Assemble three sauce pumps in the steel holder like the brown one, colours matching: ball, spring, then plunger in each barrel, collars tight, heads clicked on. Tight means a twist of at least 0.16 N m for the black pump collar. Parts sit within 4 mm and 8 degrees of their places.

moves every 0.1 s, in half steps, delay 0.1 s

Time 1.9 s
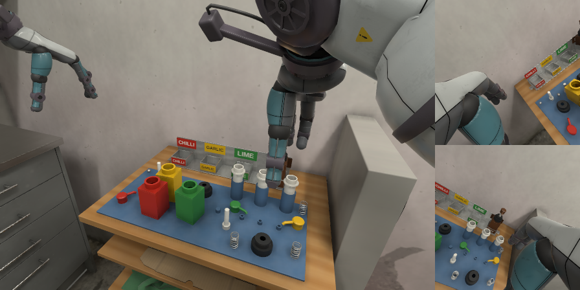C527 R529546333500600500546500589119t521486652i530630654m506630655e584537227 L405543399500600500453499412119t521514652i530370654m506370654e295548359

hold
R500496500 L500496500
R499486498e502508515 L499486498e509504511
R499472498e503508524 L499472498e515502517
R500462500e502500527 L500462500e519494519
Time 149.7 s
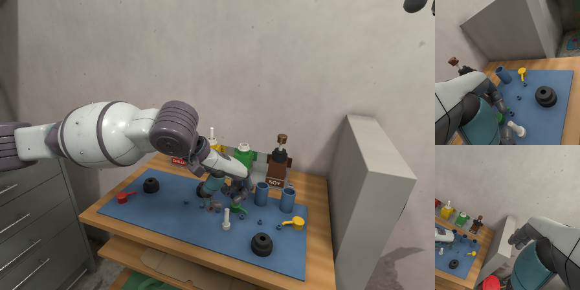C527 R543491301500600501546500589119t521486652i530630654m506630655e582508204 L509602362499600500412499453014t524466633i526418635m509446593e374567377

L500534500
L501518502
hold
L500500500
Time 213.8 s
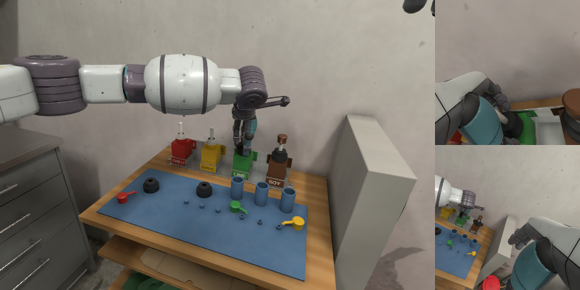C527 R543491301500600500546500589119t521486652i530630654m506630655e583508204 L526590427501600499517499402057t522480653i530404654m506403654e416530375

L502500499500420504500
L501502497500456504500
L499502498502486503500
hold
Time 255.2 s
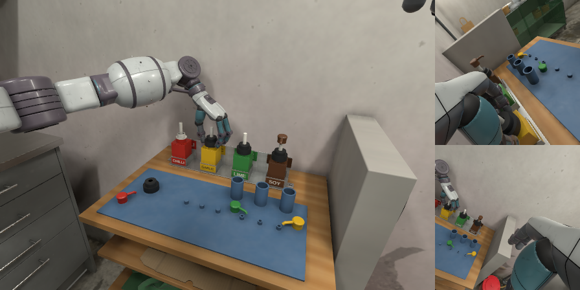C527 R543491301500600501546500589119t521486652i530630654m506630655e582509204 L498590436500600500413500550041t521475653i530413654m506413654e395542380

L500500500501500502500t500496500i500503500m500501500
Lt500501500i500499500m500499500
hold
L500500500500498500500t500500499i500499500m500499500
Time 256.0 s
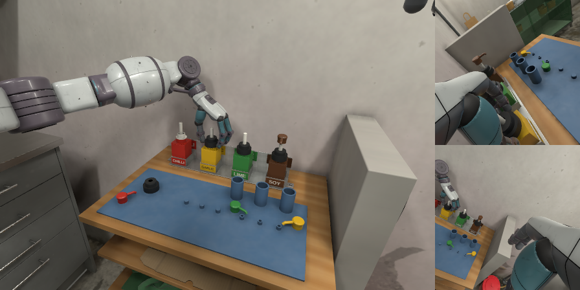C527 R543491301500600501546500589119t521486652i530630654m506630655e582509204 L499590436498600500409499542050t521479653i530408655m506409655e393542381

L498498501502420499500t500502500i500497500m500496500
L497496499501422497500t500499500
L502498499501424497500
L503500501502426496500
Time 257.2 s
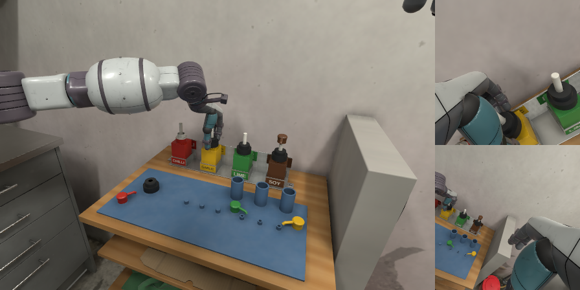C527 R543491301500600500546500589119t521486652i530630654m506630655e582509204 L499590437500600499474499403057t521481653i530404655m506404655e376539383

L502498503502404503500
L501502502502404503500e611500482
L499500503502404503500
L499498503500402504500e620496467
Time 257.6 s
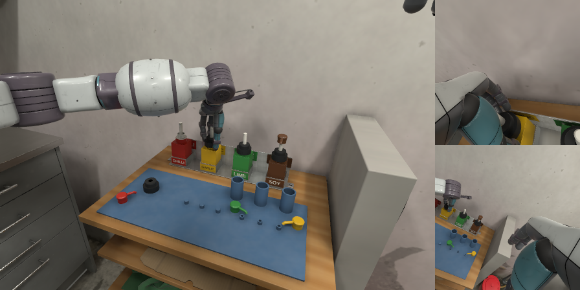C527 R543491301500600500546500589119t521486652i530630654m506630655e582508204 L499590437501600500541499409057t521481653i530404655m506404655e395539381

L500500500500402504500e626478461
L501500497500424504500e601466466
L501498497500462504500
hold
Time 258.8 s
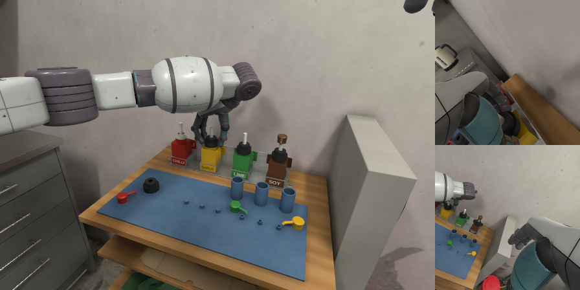C527 R543491301500600501546500589119t521486652i530630654m506630655e582509204 L499590438499600500586501449045t521476653i530410655m506410655e420534373

L500500500t500496499i500503499m500501499
Lt501485497i500508498m500503498
Lt502474495i500513497m500505498
Lt502473494i499515496m500508498
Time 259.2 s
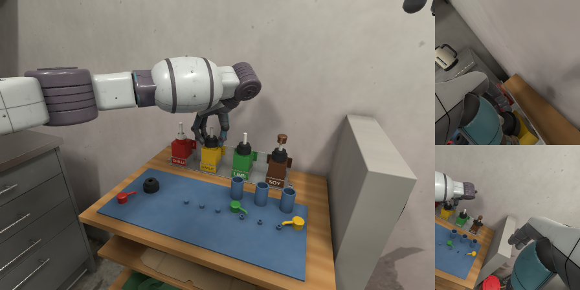C527 R543491301500600501546500589119t521486652i530630654m506630655e582509204 L499590438499600500586501449043t521475653i530412654m506412654e420534373

L500498500500520500500t502474494i499517496m500509498
L500498500500556500500
L497498499500584500500e397488539
L498498497499594498500
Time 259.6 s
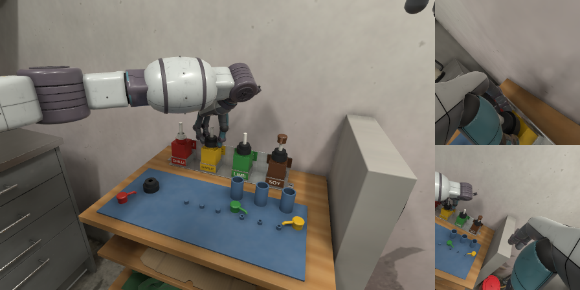C527 R544491301499600501546500589119t521486652i530630654m506630655e582509204 L499590438498600500570501429041t521473653i530412654m505412654e414534376

L498498497499596498500
L498498497497596499500e388494524
L499498498498596497500
L497498499498596497500e398498513
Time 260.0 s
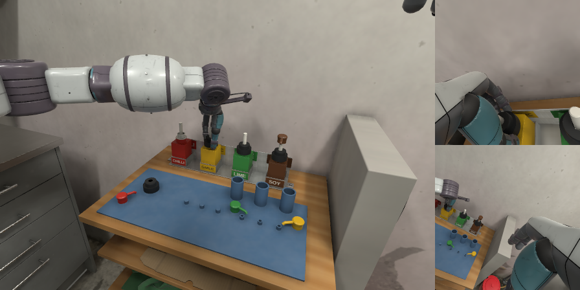C527 R543491301500600501546500589119t521486652i530630654m506630655e582509204 L499590437497600500508500400041t522473653i530412654m505412654e392532382

L496498498498594497500
L496496498498592497500
L497498499498588497500e440500501
L498498501496582498500
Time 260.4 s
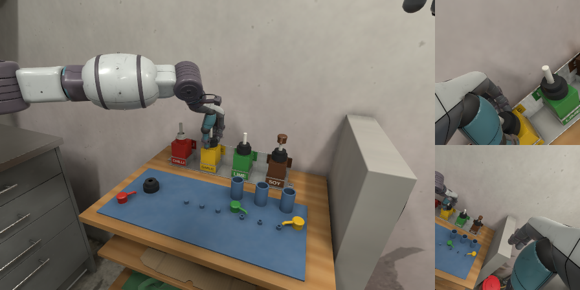C527 R543491301500600501546500589119t521486652i530630654m506630655e583509204 L498590436497600501444499417041t522473653i530412654m505412654e374533384

L498496501496576498500e476504498
L498498501495572496500
L498498501496572498500
L497502502497572499500
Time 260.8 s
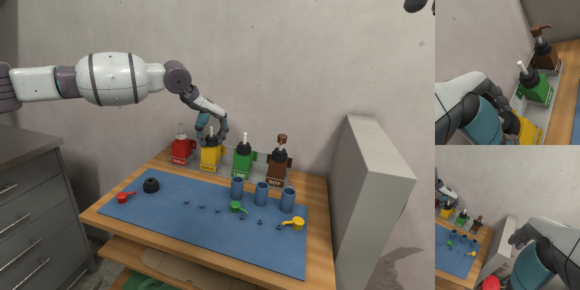C527 R543491301500600501546500589119t521486652i530630654m506630655e582508204 L498590436498600501409498458041t522473653i530412654m505412654e369534384

L498500501497572499500
L498500501497572499500t500474494
L500500500497578499500e581532490
L498500501497584502500
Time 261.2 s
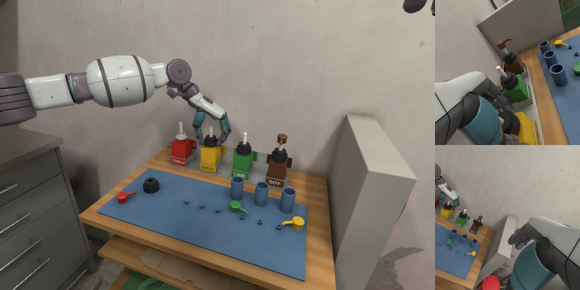C527 R543491301500600501546500589119t521486652i530630654m506630655e582509204 L498590437499600501400499510041t522473653i530412654m505412654e376540383

L499502498497572502500
L502498499498540501500
hold
L497498499499502503500
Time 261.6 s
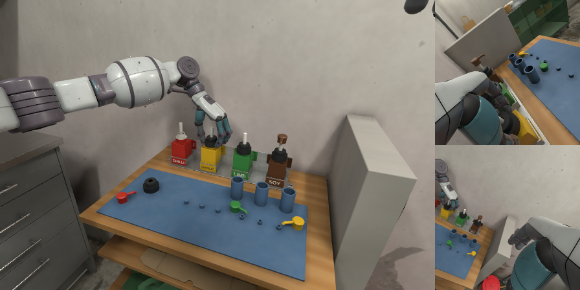C527 R544491301500600500546500589119t521486652i530630654m506630655e582508204 L498590437500600500413500549041t521473653i530412654m505412654e393542381

hold
hold
hold
hold
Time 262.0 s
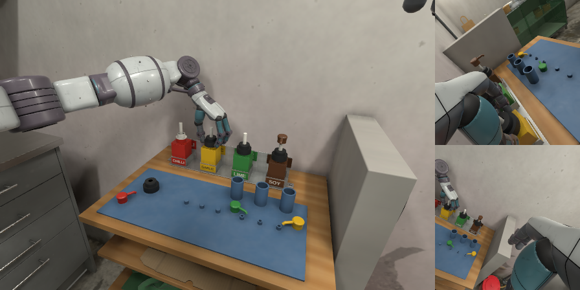C527 R543491301500600501546500589119t521486652i530630654m506630655e582508204 L498590436499600500413500549041t521473653i530412654m505412654e394542380

hold
L498498501
hold
hold
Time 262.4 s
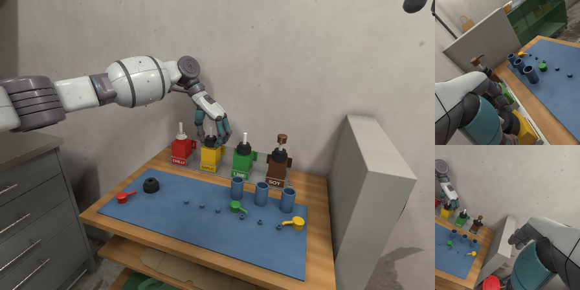C527 R543491301500600501546500589119t521486652i530630654m506630655e582508204 L498590437499600500413499549041t521473653i530412654m505412654e394542380

hold
Lt500486497i500510498m501505498
Lt500499500i500501500m500501500
L497500499502500499500t500501500i500499500m500499500
hold
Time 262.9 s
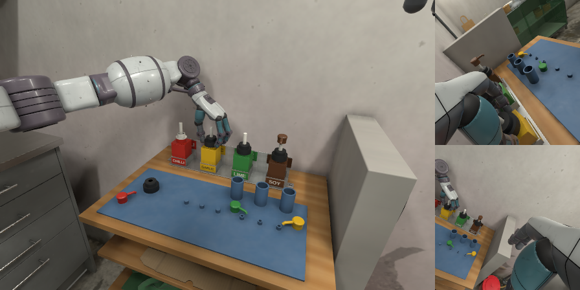C527 R543491301500600501546500589119t521486652i530630654m506630655e582508204 L498590437499600500413499549042t521474653i530412655m505412654e394542380

L498500501501496502500t500500499i500499500m500499500
L500498500501490502500i500499500m500499500
L500500500500462500500t500504500i500496500m500496500
L498500501500432500500t500507500i500492500m500492500
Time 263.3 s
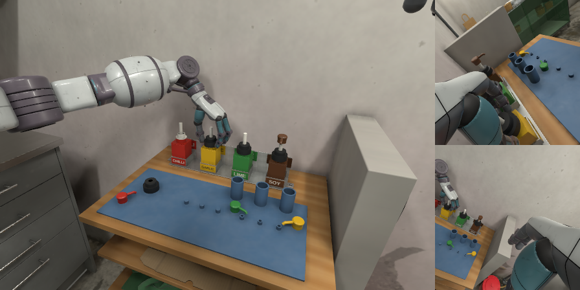C527 R543491301500600501546500589119t521486652i530630654m506630655e582508204 L498590437499600500411499546046t521476653i530410655m505410655e392542381

L498498501501420497500t500505501i500492500m501494500
L500496500502422496500t501502500i500497500m501497500
L501498497501424497500i500501500
L503498498501426497500
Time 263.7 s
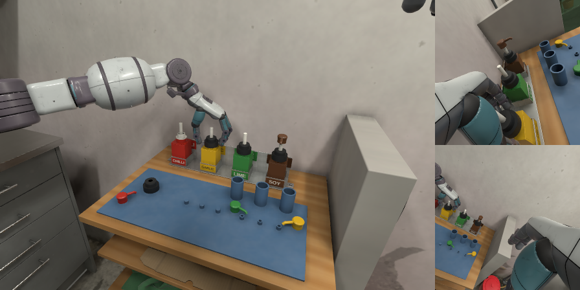C527 R543491301500600501546500589119t521486652i530630654m506630655e582508203 L497590437498600500400498496059t521481653i530402655m506403655e375544382

L504500500502426499500t500499500
L503500501502426499500
L502498499502426499500
L502498499502422499500
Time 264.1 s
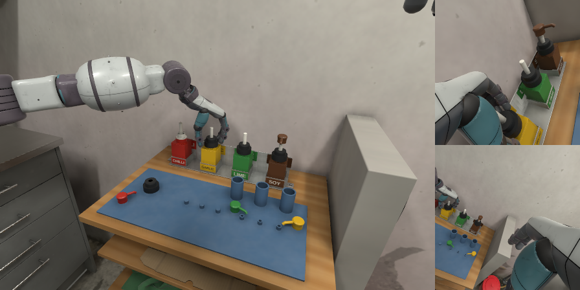C527 R543491301500600501546500589119t521486652i530630654m506630655e582508203 L498590437498600499417498445057t522480653i530404655m506403655e369541383

L503498501503416501500
L504500502503410501500
L504500502503406501500e572492498
L503500501501406502500
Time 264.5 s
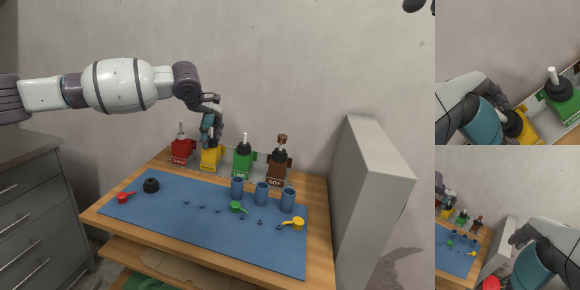C527 R543491301500600501546500589119t521486652i530630654m506630655e582508204 L498590437500600499462499407056t521480653i530404655m506403655e375540383

L503498501502404503500
L503498501502404503500e611496482
L503500501500404504500
L501500502500404504500e619494469
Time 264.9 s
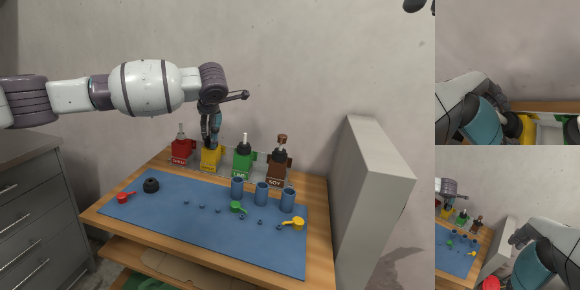C527 R543491301500600500546500589119t521486652i530630654m506630655e582508204 L498590438501600500530499405056t521480653i530404655m506403655e393540381

L501506497500404504500e620474467
L502500499500420504500e602456468
L502494499500454504500
hold
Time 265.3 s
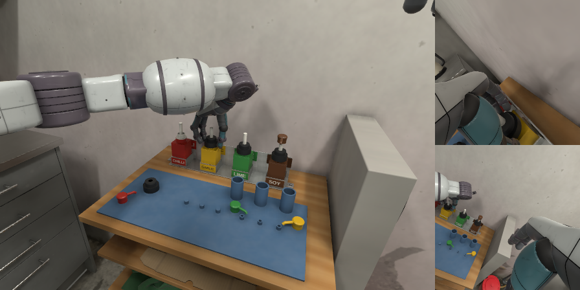C527 R543491301500600500546500589119t521486652i530630654m506630655e582508204 L498590438501600500582500442056t521480653i530404655m506403655e415536375

hold
hold
hold
Lt500499500i500501500m500501500
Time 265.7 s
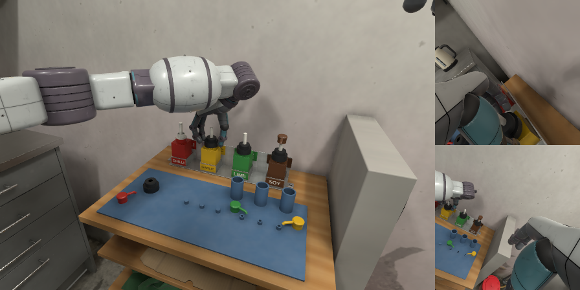C527 R543491301500600501546500589119t521486652i530630654m506630655e582508204 L498590438499600500585501448056t521480653i530404655m506403655e419534374

Lt500496500i500505500m500505500
Lt500495500
Li500505500m500505500
Lt500496500i500506500m500505500
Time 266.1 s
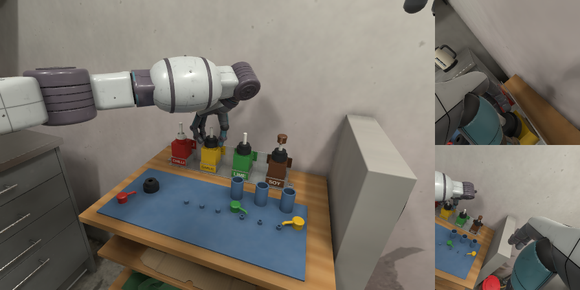C527 R543491301500600501546500589119t521486652i530630654m506630655e583509204 L498590438499600500585501448050t522477653i530408655m506407655e419534374

Lt500501500m500505500
Li500501500m500506500
Lm500506500
Lt500497500i500503500m500501500
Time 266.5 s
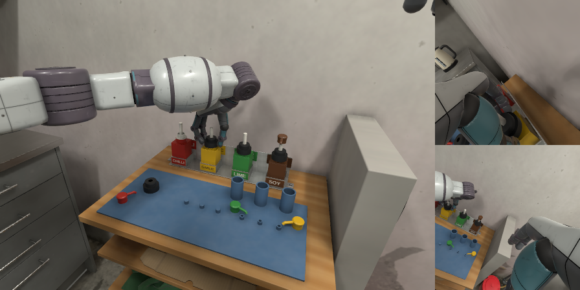C527 R543491301500600501546500589119t521486652i530630654m506630655e582509204 L498590438499600500585501448045t521478653i530412655m506413655e419534374

Lt501486498i500509498m500503498
Lt502476495i500515496m500505497
Lt502472494i500517496m500508497
L500498500500502500500i499516496
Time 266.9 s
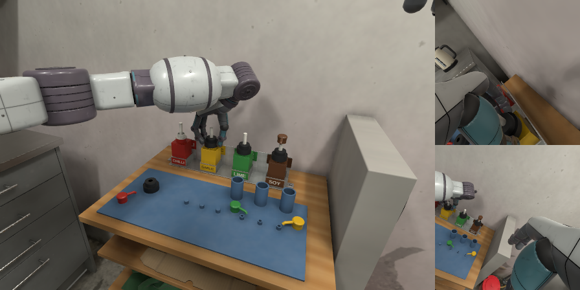C527 R543491301500600501546500589119t521486652i530630654m506630655e582509204 L498590438499600500585501448042t522476653i530414654m506414654e419534374

L500498500500532500500i499517496m501509498
L501498502500568500500t502475495e417490532
L497498499499590498500t501480496i499514497m501507498
L496500498499594498500t501478495i499515496m500508497e384488533
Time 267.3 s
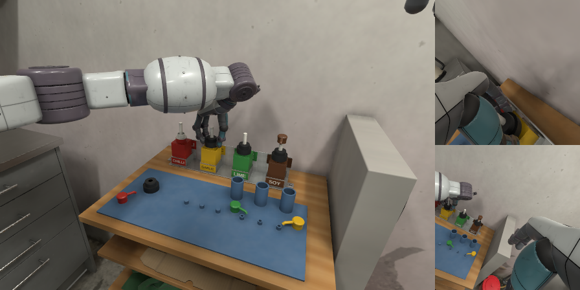C527 R544491301499600501546500589119t521486652i530630654m506630655e583509204 L499590438498600500571501430041t522475653i530414655m506414655e411534377

L497500499499596498500t502475494i499517496
L499500498499596498500t502473494i500518495m500509497
L499500498498596497500e397500516
L499500498498594497500
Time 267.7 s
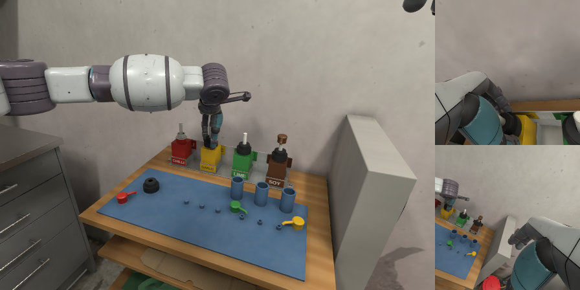C527 R543491301500600501546500589119t521486652i530630654m506630655e582508203 L498590438498600500510500401041t522475653i530414655m505415654e389532382

L497498499498594497500
L497500499498592497500e431508502
L498500501498586497500e449494501
L500500500498580497500
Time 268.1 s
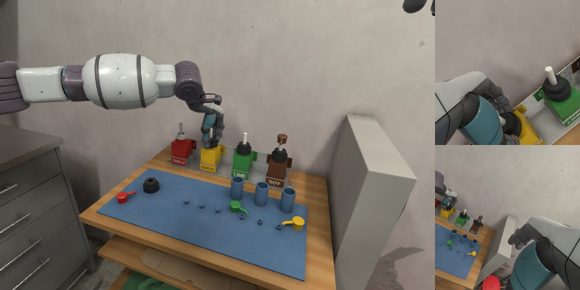C527 R543491301500600501546500589119t521486652i530630654m506630655e582508203 L498590437498600500446499416041t522475653i531414655m505415654e373533384

L498500501498574497500
L500500500498572497500
L498500501497570499500e513520499
L498500501497572499500
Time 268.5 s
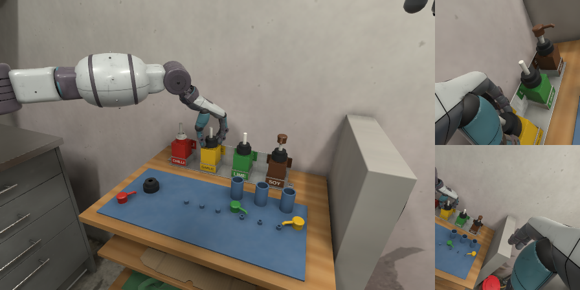C527 R543491301500600501546500589119t521486652i530630654m506630655e582508203 L498590437499600501410499457041t522475653i531414655m505415654e369535383

L500500500497574499500
L500500500498576501500
L500502500498582501500e595534487
L500502500498586501500t500473493
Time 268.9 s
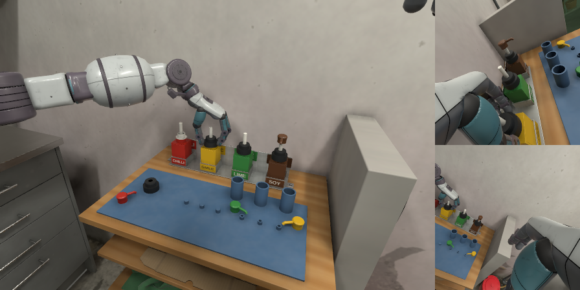C527 R543491301500600501546500589119t521486652i530630654m506630655e583509204 L498590437499600500400499508041t522475653i531414655m505415654e378540383

L501504497498562501500
hold
hold
Lt501475494i499516496
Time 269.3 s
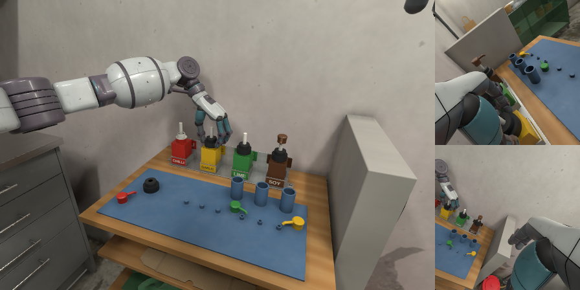C527 R544491301500600501546500589119t521486652i530630654m506630655e582508204 L499590437500600500412500548040t521475653i531414655m505415654e393543381

Lt501482496i499512497m501506498
hold
hold
hold
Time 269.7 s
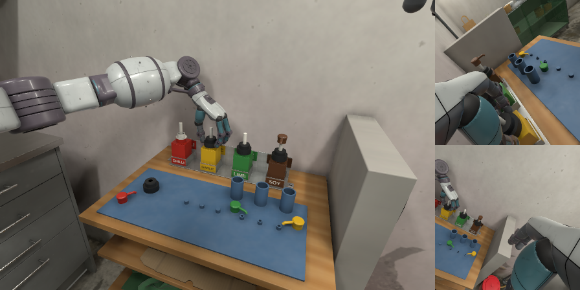C527 R543491301500600501546500589119t521486652i530630654m506630655e582508204 L498590437500600500412500548041t521475653i530414655m506414654e394542380

Lt501484497i499510497m500505498
Lt500493499i500504499m500502499
Lt500501500i500500501m500500501
L500500500501498502500i500500501m500499500
L500500500501496502500t500501500i500499500
L498502501500490500500t500501500m500499499
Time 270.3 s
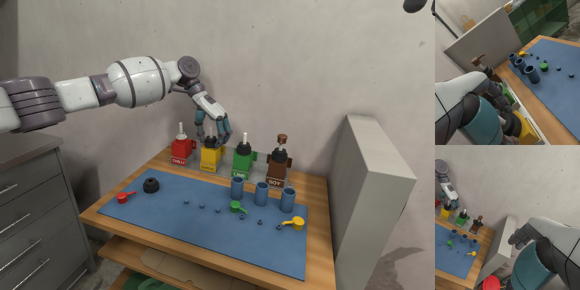C527 R543491301500600501546500589119t521486652i530630654m506630655e582508204 L498590437499600500412499548045t521477653i530412655m506413655e394542380

L498502501500462500500t500502500i500498499m500498500
L498500501502434499500t500506500i500493500m500493500
L498496501502420499500t500505500i499491500m500491500
L499496498501420497500t500502500i499493500m500494500e415492507
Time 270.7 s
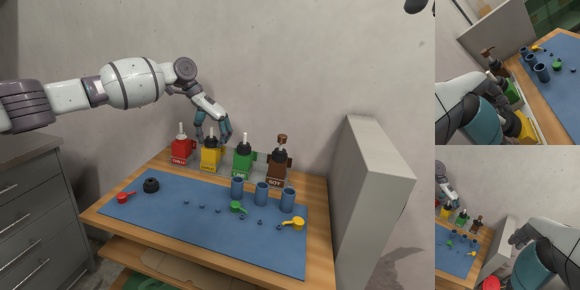C527 R544491301500600501546500589119t521486652i530630654m506630655e583509204 L498591437498600500403498524050t521480653i531409655m506410655e384544382

L502498496501422497500t501499500i500498500
L502500496501424497500t501498500i500501500
L503500498501424497500e469494500
L501500502502426499500t500499500
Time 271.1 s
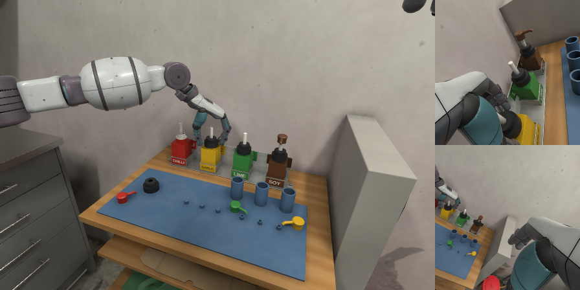C527 R543491301500600501546500589119t521486652i530630654m506630655e582509204 L498590437498600500406498467058t521481653i530403655m506404654e371541383

L501500502502426499500
L503500501502420499500
L503502498503412501500
L502500499503408501500e558490500
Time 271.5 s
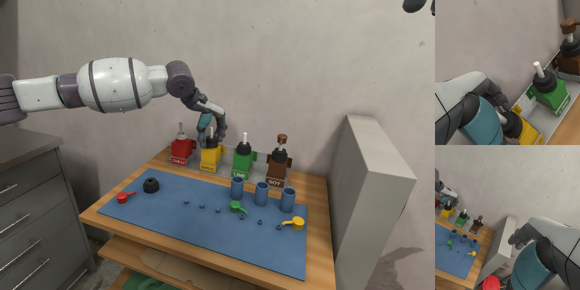C527 R543491301500600501546500589119t521486652i530630654m506630655e582508204 L498590437500600499437499422056t521480653i530404655m506404654e371541383

L503498501503406501500
L501498502502406503500e592492493
L503502501500406504500
L501500502502406503500e609496483
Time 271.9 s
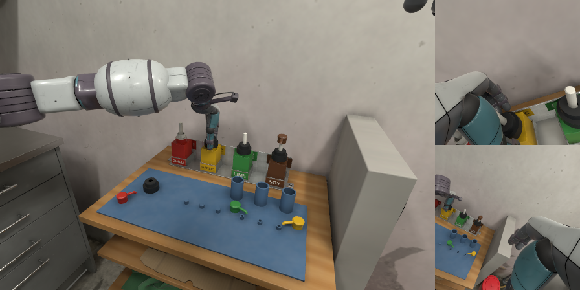C527 R543491301500600501546500589119t521486652i530630654m506630655e582508204 L498590437501600499499499400056t521480653i530404655m506404654e384540382

L503502501502404503500
L500500500500404504500e618496468
L501502497500406504500e619476465
L502500499500430504500e590464471
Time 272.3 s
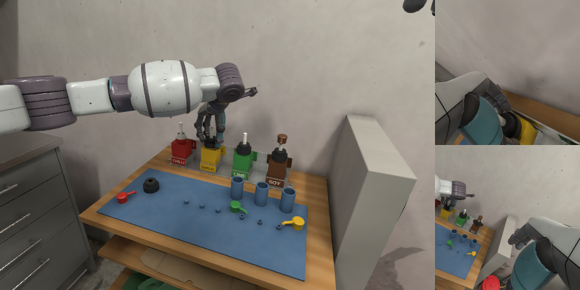C527 R543491301500600500546500589119t521486652i530630654m506630655e582508204 L498590438501600500563499422056t521480653i530404655m506404654e406540378

L502498499500466504500
hold
hold
hold
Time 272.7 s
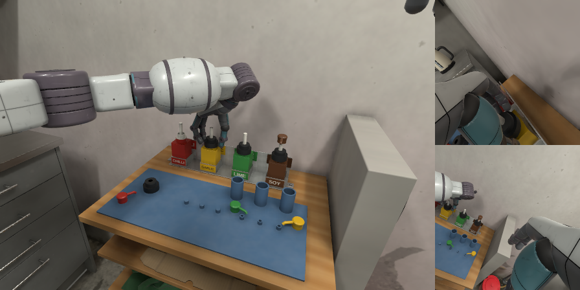C527 R544491301500600501546500589119t521486652i530630654m506630655e583509204 L499590438499600500584501446056t521480653i530404655m506404654e418536374

hold
hold
hold
hold
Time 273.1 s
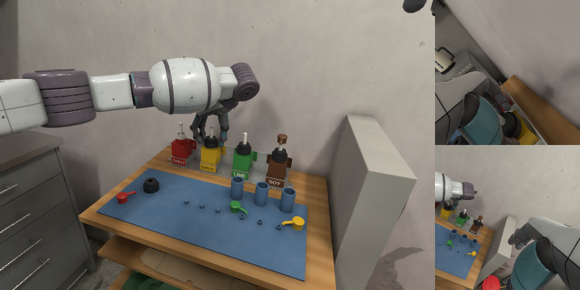C527 R543491301500600501546500589119t521486652i530630654m506630655e582509204 L498590438499600500584501445056t521480653i530404655m506404655e418536374

L500498500
hold
hold
Lt500498500i500502500m500502500
Lt500495500i500505500m500505500
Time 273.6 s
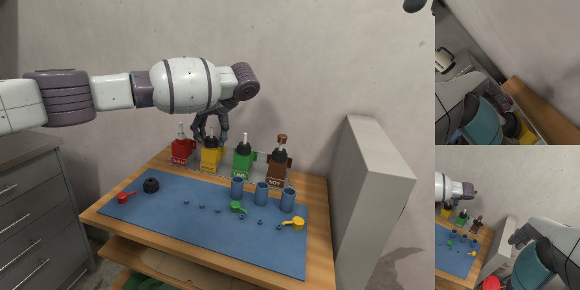C527 R543491301500600501546500589119t521486652i530630654m506630655e582509204 L498590438499600500584501445056t521480653i530404655m506404655e418535374

Li500505500m500505500
Lt500496500i500506500m500505500
Lt500496500i500506500m500505500
Lt500501500i500506500m500505500
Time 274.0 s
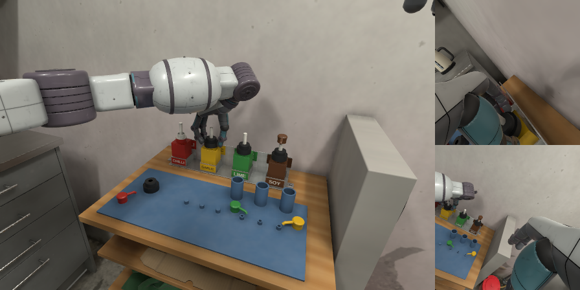C527 R543491301500600501546500589119t521486652i530630654m506630655e583509204 L498590438499600500584501445046t522476653i530410655m506410654e418535374

Li500501500m500505500
Lt500493499i500504499m500501499
Lt501481497i500509498m500502499
Lt502472494i500515496m500505498
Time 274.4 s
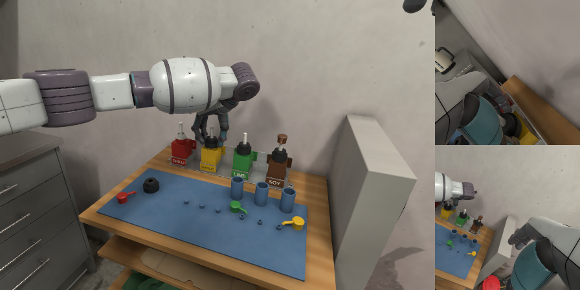C527 R543491301500600501546500589119t521486652i530630654m506630655e582509204 L498590438499600500584501445044t521477653i530413655m506413654e418535374

L500500500500508500500t502473494i500516496m500508498
L500500500500538500500i499518495m501510497
L500500500499568498500t502474494
L499500498499584498500e397492535
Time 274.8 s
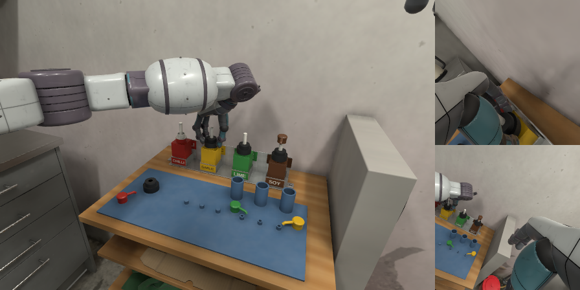C527 R544491301500600501546500589119t521486652i530630654m506630655e582509204 L499590438498600500573501431041t521474653i530413655m506413654e415536375

L499500498499588498500
L499500498499588498500e395492524
L499500498499588498500
L499500498498588497500e403498514
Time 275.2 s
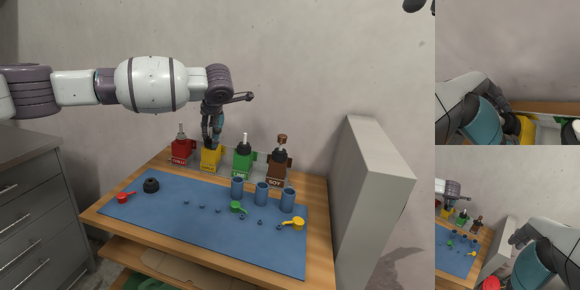C527 R543491301500600501546500589119t521486652i530630654m506630655e582509204 L499590438498600500519501402041t521474653i530413654m506413654e394534381

L498502497498586497500
L496500498498586497500
L497500499498584497500e431506502
L498500501500566496500
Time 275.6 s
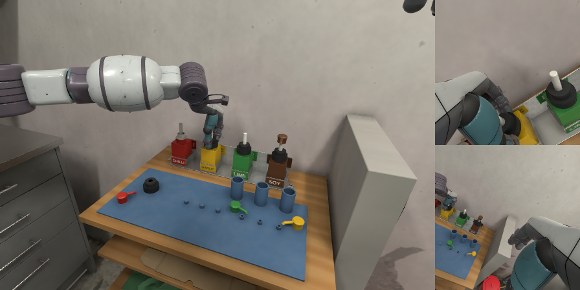C527 R543491301500600501546500589119t521486652i530630654m506630655e582509204 L499591437498600500458499409041t522474653i530413654m506413654e377535383

L498500501500544496500
L499500498499524498500
hold
L500500500
